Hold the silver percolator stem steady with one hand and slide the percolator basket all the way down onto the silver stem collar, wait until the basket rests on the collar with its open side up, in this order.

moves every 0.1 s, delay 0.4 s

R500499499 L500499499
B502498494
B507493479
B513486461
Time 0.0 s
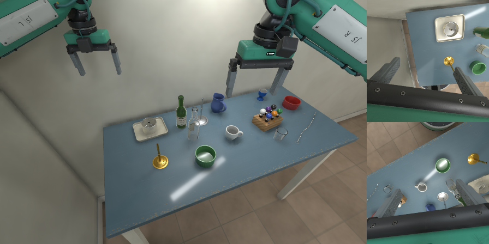C544 R546563342500600500400500492110e625548316 L431567380500600499600500508110e380537307

B517481449
B518479445
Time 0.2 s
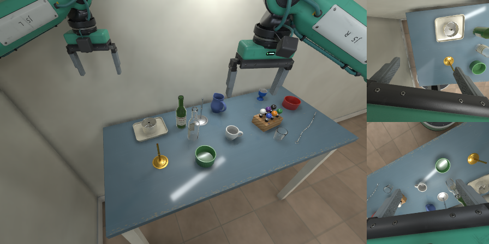C544 R546563342501600500400501492110e626548316 L431567380500600499600500508110e380538308

B516481451
B512487465
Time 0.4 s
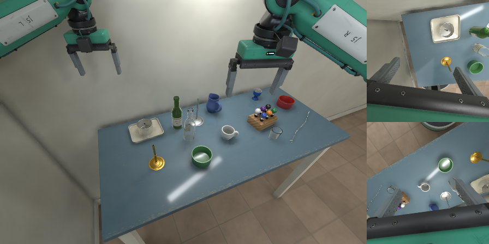C544 R546563343501600500400501492110e627548317 L432567381501600499600499508110e382538309

B505495484
hold
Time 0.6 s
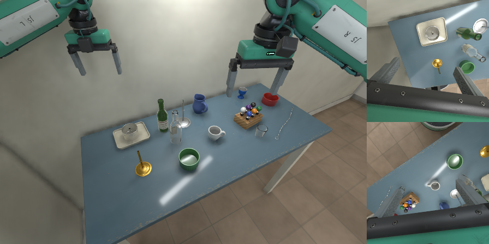C544 R546563342500600499400500492110e625548315 L432568380500600499600500508110e380537307

hold
hold
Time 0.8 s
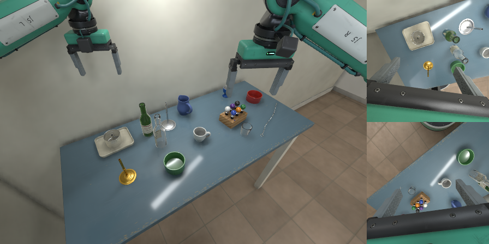C544 R546564342500600500400500492110e624548314 L431567380499600499600501508110e378537306

L504500501
hold
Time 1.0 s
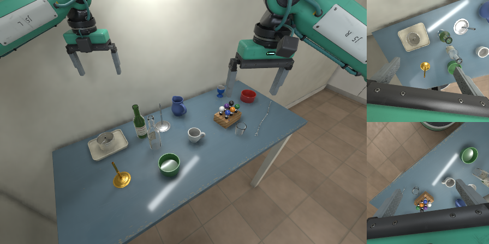C544 R545563342500600500400500492110e625548315 L431567380500600499600500508110e379537307

hold
hold
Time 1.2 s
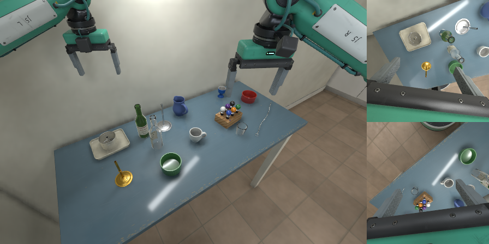C544 R546563342501600500400501492110e626548316 L431567380500600499600500508110e381537308

hold
hold
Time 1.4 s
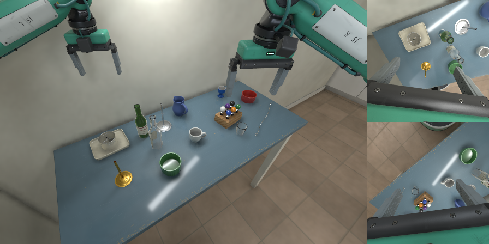C544 R546563342500600500400500492110e625548315 L431567380500600499600500508110e380537307

R496503503500504502497e501497499 L498506498500496500500
R491509507500509504491e502491497 L495514497500490500500
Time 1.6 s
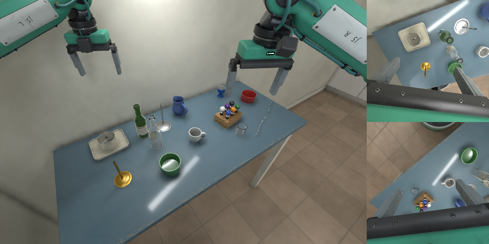C544 R546563342500600500400500492110e625548315 L431567380500600499600500508110e380537307

R483515513501517507500e502491497 L490525496500482500500
R476521519502523509491e499499501 L486534495501475501496
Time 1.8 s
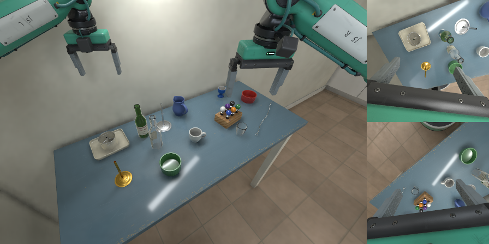C544 R546563342500600500400500492110e626548316 L431567380500600499600500508110e380537307

R471526525502528512500e494509506 L484542494501469501500
R468530528502532513491e493516508 L482547493501466500500
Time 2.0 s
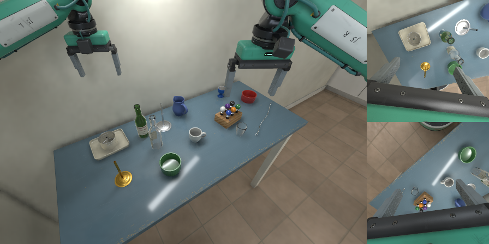C544 R544565344498600500400498498101e626546315 L430570380500600499599500515110e378539307

R467532530501533514500 L481549492501465500497
R466532530501533516491 L481549492501465501495
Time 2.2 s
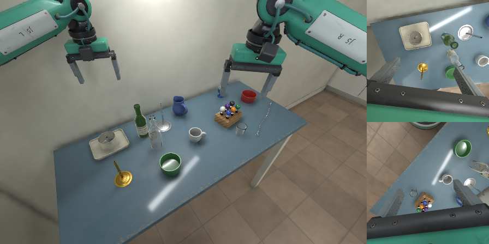C544 R539569348491600502402491515092e626545315 L428577379499600500595501533106e375542305

R467531529500532517500 L482549493501465501500
R467531529499532518492 L484550493501467500500
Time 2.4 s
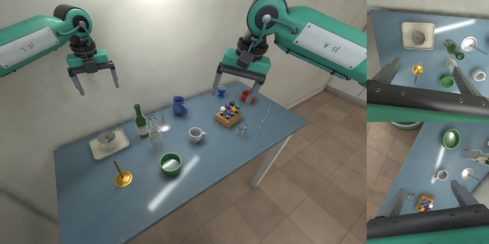C544 R532576354483598506409482537083e624548316 L424588378499600500583501555106e372546303

R467530530497531520500 L486550494501471500500
R467530530496529521491 L490549495501476500500
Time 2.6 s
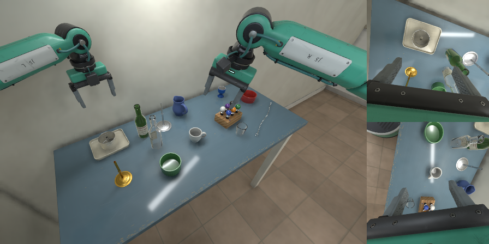C544 R524585362472595512427471562074e623553318 L419601376498600500561501579101e369551300

R467530530495528523500 L494546497501482501500
R467529529494528524491 L497541498501488501500e502515501
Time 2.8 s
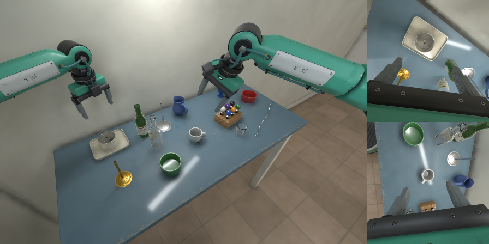C544 R518590367466592517442465574066e620558320 L416609375498600500545501589101e366556298

R467528529494527526500 L499530498501494500500
R468529529494526527493 L500518499500497500500
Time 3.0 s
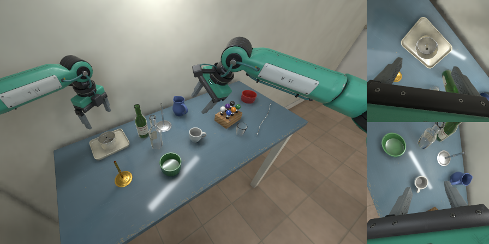C544 R511596374457587522465461585057e618564321 L414620375497600500528501596101e365561296

R470530527494525526500 L500509499
R472531526494523525496 L501502499
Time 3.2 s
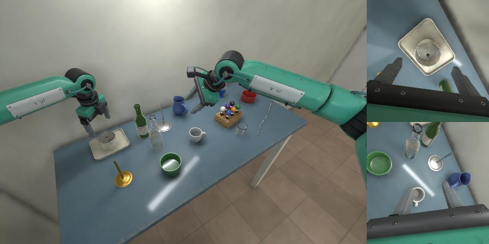C544 R504602380447580528490462592048e615571322 L413630374496600500519500598101e365564296

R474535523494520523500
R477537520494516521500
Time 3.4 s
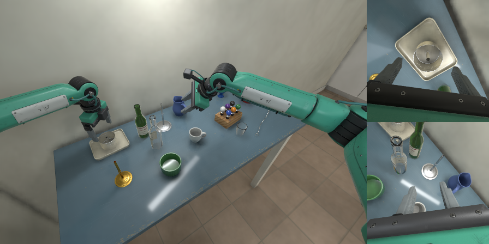C544 R497609386439571535515467593041e612580322 L413634374496600500516500599101e365566296

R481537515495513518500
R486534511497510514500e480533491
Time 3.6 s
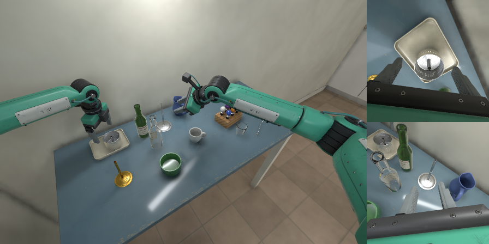C544 R491615392433561542536476590037e608589322 L413635374496600500516500599101e365566296

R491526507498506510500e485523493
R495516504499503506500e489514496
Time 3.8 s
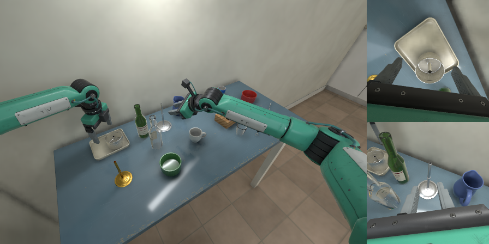C544 R485623397430553547549488586037e603599320 L413635374496600500516500599101e365566296

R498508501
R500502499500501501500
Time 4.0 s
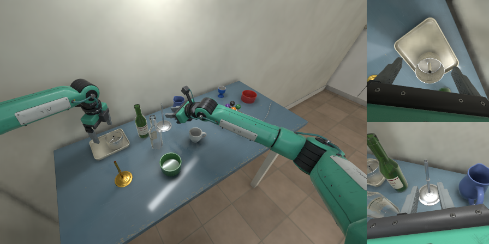C544 R482632400428546552557497582037e599606318 L413635374496600500516500599101e365566296

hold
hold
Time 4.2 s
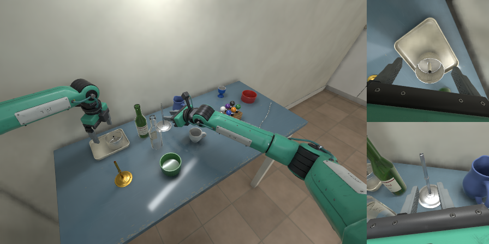C544 R481634401427544552558500581037e597609317 L413635374496600500516500599101e365566296

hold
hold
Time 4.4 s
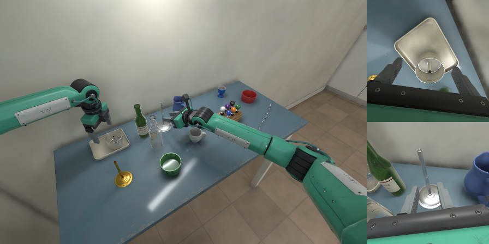C544 R481635401427544553559500581037e596610317 L413635374496600500516500599101e365566296

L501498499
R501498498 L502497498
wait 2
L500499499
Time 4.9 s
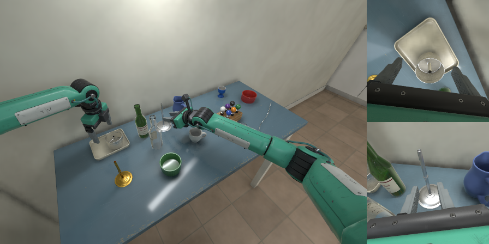C544 R481635401427544553559500581037e596610317 L413635374496600500516500599101e365566296

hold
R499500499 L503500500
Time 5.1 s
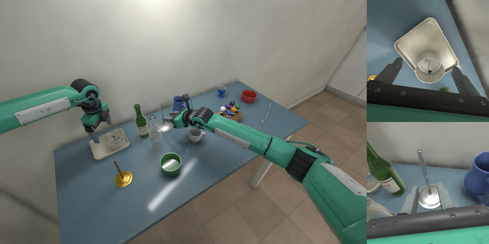C544 R481635401427544553559500581037e597610317 L413635374496600500516500599101e365566296

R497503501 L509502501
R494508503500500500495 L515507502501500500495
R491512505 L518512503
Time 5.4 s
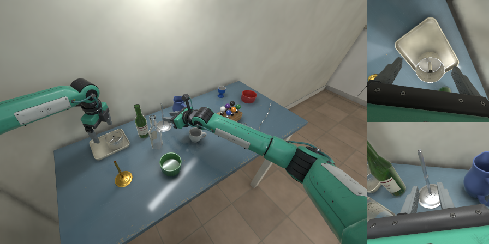C544 R481635401427544553559500581037e597610317 L413635374496600500516500599101e365566296

R488515506500500500491 L515518502500500500497
R487515506 L509522500
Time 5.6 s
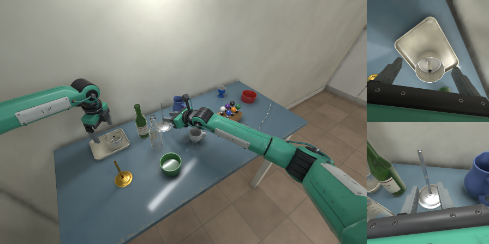C544 R480636401427544553559500581037e596610317 L415635374496600500516500599101e366566297

R488513506500500500487 L504522499500500499497
R489508506 L501518499
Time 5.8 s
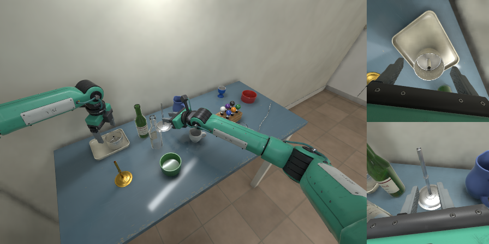C544 R478639403427544553559500581037e593611318 L418638375496600501516500599096e368568299

R492504505501500500496 L500514499501500500496
R493502504 L501511499
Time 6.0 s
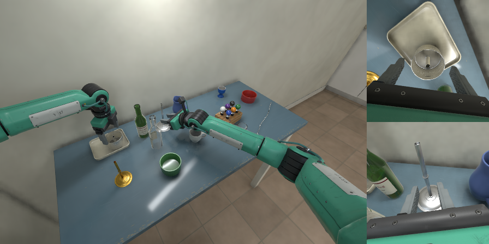C544 R475642404427544553559500581037e589612318 L420643375496600500516500599093e370570300

R496501503 L501508499
hold
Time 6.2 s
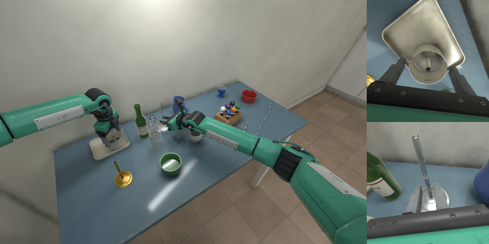C544 R472644406427544553559501581024e586612319 L420647375497600500516500599090e370572300

hold
R501498498500500500480 L501499499500500500460
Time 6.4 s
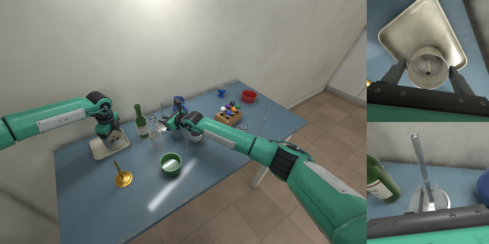C544 R471645407427544553559500581020e584612320 L420650376497600501516499599086e371573300

L501499499500500500460
L501499499500500500490
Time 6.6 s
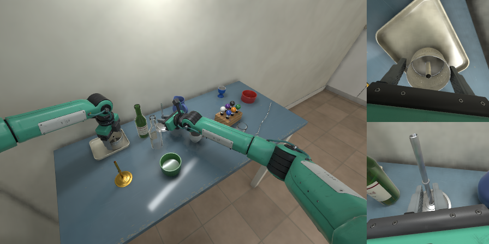C544 R470645408427543553559500581020e583612320 L420651376497600501516499599086e371574300

L501499499500500500490
L501499499500500500490
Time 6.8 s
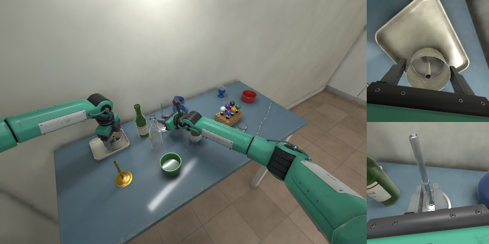C544 R470645407427543553559500581007e583612320 L420651376497600501516499599074e371574301

hold
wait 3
L500492499
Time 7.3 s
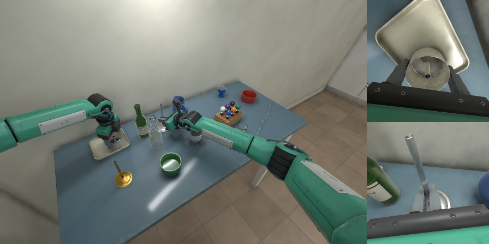C544 R470645407427544553559500581007e583612320 L420651376497600501516499599074e371574301

L501484499
L501471499
L501461499
L502451500
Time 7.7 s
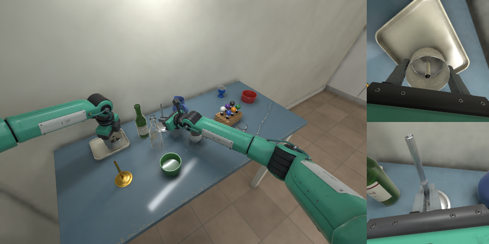C544 R470645407427544553559500581007e583611320 L420650376497600501516500599074e371573300

L503448500499500501500e502475505
L504446501
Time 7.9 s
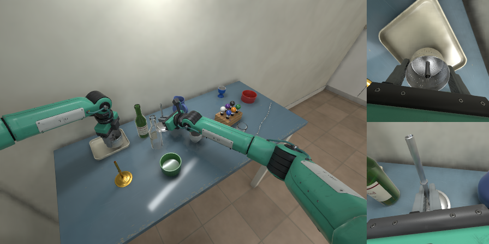C544 R470645407427544553559500581007e583612320 L421643376497600501516499599074e370571300

L505445502
L506447502
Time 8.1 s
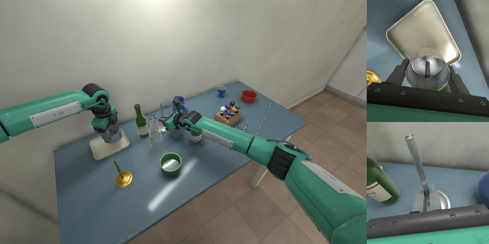C544 R470645407427544553559500581007e583612320 L421635376497600501516499599074e369567300

L508450504
L515459507
